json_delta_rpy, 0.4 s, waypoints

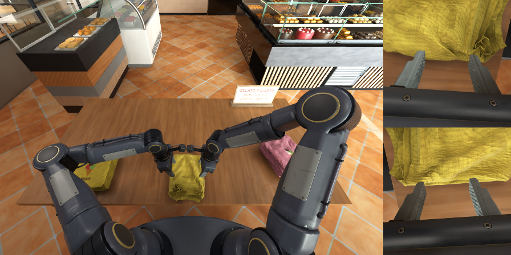R 387 -46 918, 2 22 -98, 100 1 2, 58. L 388 90 918, 1 -22 -98, -100 0 -1, 58. Base. Head 0 49. Camera 51 1 1592, 66 0 -75, 0 -100 0

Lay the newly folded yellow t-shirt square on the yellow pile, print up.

{"right": {"position": {"x": 69.5, "y": 1.2, "z": -5.3}, "rotation": {"roll": -0.7, "pitch": 5.3, "yaw": 0.0}, "grip": 0.58}, "left": {"position": {"x": 69.6, "y": -4.3, "z": -6.2}, "rotation": {"roll": 0.6, "pitch": 5.2, "yaw": -0.2}, "grip": 0.58}, "base": {"forward": -0.1, "left": -0.1, "turn_left": 0.0}, "head": {"pan": 0.1, "tilt": 0.0}}
